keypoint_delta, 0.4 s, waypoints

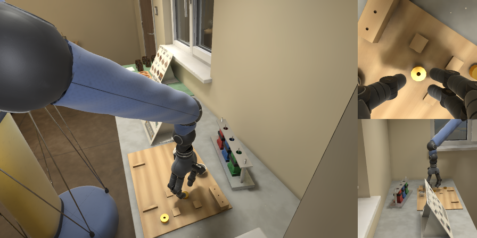R 0 662 519, -1 100 -1, -68 -1 -74, 36, tips 0 -30 177, 15 29 178, -15 28 178. Base. Camera 1471, -2 54 84, 100 4 0

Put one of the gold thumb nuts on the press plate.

R498537499498500496504500503t500500500i500500500m500500500 B500500500
